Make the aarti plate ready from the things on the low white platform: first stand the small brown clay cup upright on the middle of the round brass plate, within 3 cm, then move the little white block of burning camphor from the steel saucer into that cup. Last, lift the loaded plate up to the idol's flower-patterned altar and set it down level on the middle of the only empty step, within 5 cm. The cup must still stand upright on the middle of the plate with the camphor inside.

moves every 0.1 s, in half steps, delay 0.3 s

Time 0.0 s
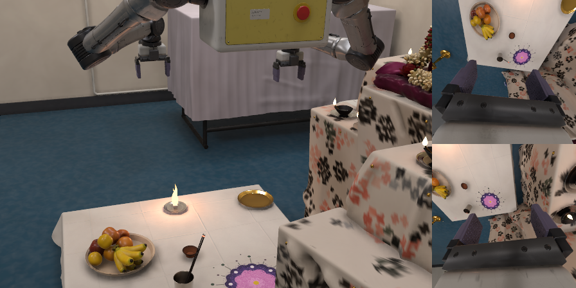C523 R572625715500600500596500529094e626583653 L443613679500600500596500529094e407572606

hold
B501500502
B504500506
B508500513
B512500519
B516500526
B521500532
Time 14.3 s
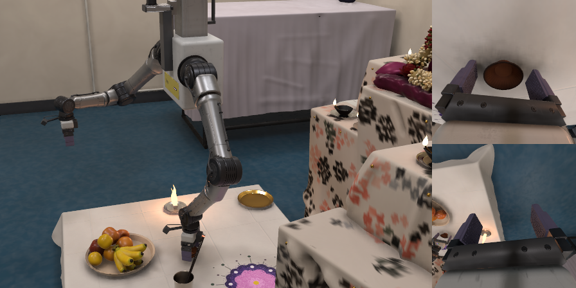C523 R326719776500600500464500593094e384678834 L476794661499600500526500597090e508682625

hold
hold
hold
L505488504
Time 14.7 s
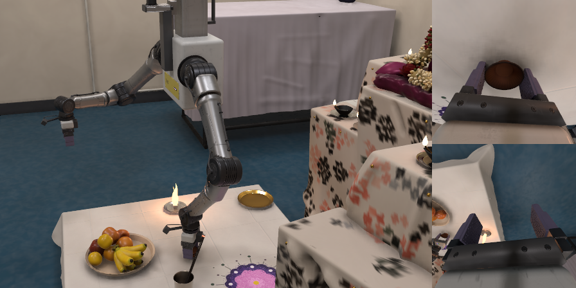C523 R326719776500600500464500593094e384678834 L476794661499600500526500597063e508682625

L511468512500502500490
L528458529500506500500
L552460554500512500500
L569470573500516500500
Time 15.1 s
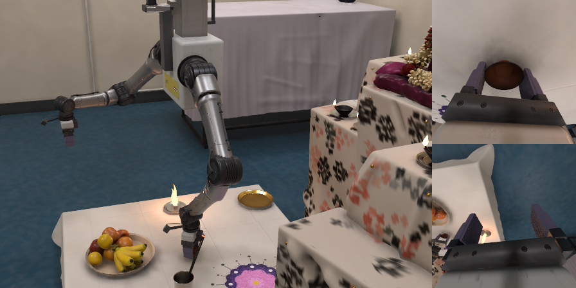C523 R326719777500600500464500593094e384678834 L477791662499600500526500597063e510680624

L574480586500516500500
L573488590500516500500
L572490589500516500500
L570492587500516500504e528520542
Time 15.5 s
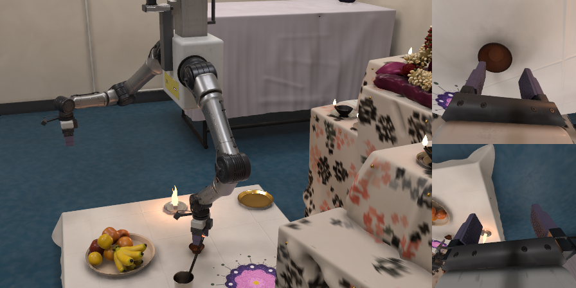C523 R326719776500600500464500593094e384678834 L490784676499600500536500593064e518679627

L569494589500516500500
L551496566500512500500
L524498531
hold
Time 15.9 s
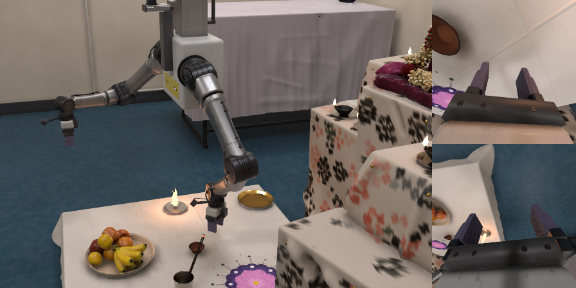C523 R326719776500600500464500593094e384677834 L505782695499600500547501588058e525684636

hold
L484498482500500500536
L474496468
L463496454
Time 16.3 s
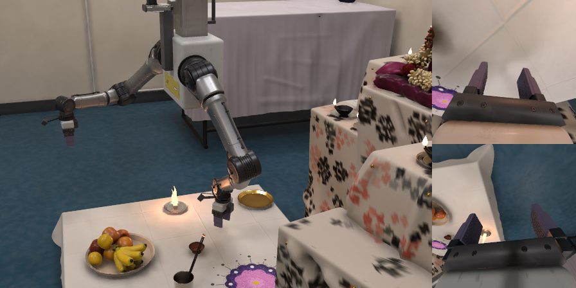C523 R326719776500600500464500593094e384677834 L508782699499600500549501587058e526685638

L452496442
L446496437
L446496434
L447498435
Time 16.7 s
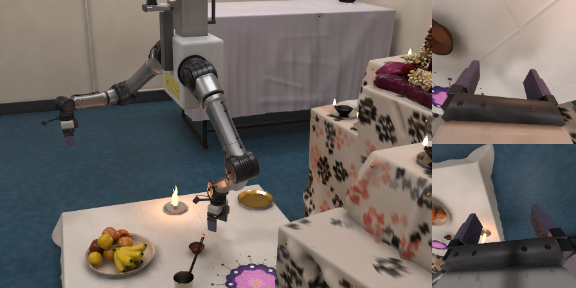C523 R326719777500600500464500593094e384677834 L501781691499600500549500587093e523682632

L449502436
L451514441
L454526446e464498483
L468542460
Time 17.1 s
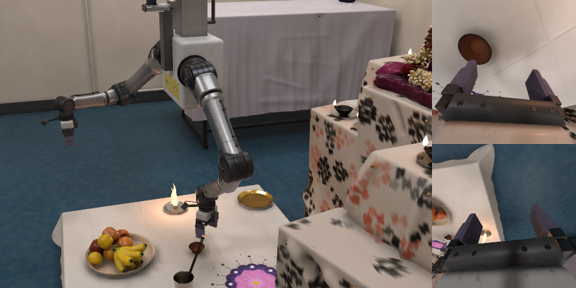C523 R326719776500600500464500593094e384677834 L489781676499600500549500587094e517678625

L481554479
L494548495
L500534503
L502516501
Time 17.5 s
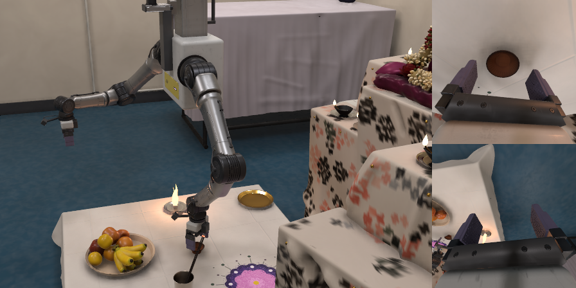C523 R326719776500600500464500593094e384677834 L482791667499600500549500587094e511680624

hold
hold
hold
L502500501500500500464
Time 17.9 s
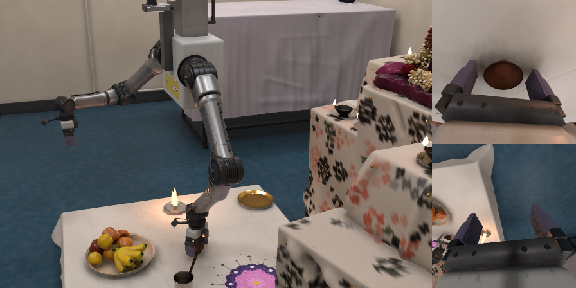C523 R326719777500600500464500593094e384677834 L482794668499600500549500587094e510683627

hold
hold
hold
hold
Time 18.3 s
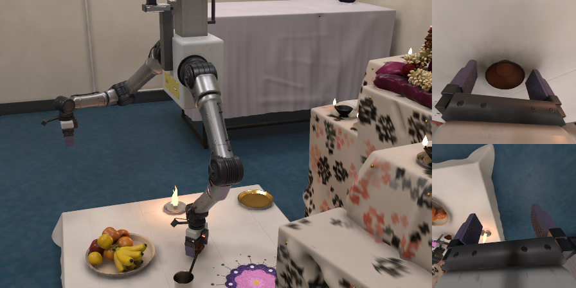C523 R326719777500600500464500593094e384677834 L482794668499600500549500587094e510683627

hold
hold
hold
hold
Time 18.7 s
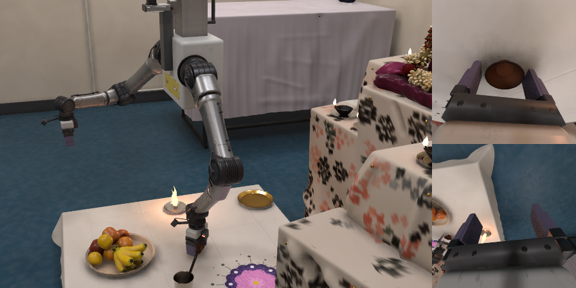C523 R326719776500600500464500593094e384677834 L482794667499600500549501587070e510683627

hold
L500498500
L506480505500500500490
L515462513500502500500
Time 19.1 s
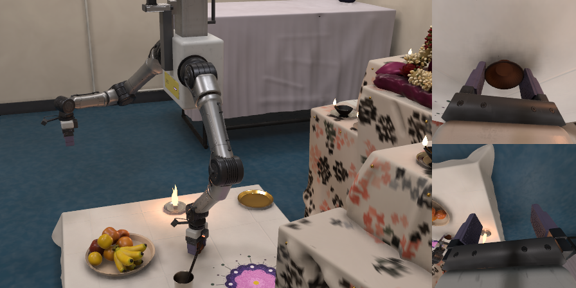C523 R326719776500600500464500593094e384677834 L482794667499600500549501587064e510682627

L537456536500506500500
L559464557500508500500
L572474573500510500500
L574482583500510500500e534512528
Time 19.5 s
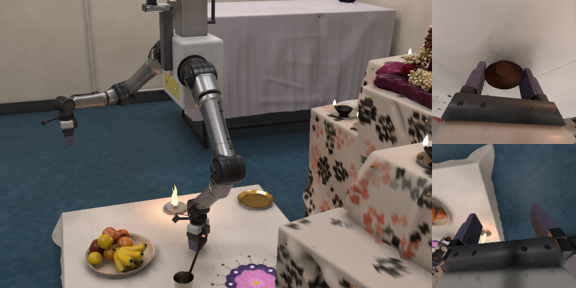C523 R326719776500600500464500593094e384677834 L485787671499600500551500586064e513680625

L570488585500510500500
L567492582500510500500
L567494582500510500500
L569494586500510500500
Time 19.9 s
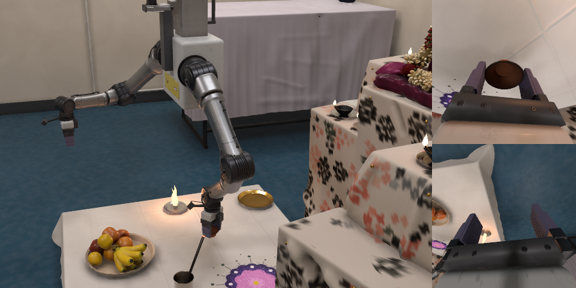C523 R326719777500600500464500593094e384678834 L501783688499600500557501582064e521682631

L567494588500510500500
L565496591501510498500e524522559
L562498588501510498500e521522562
L559498588500510500500e525522567
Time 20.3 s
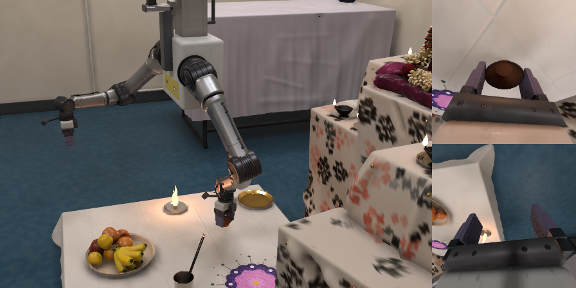C523 R326719776500600500464500593094e384678834 L515782706499600500563501578064e529686642

L558498590500510500500e523520572
L556498591500510500500
L557500594501512498500
L553500596501510498500
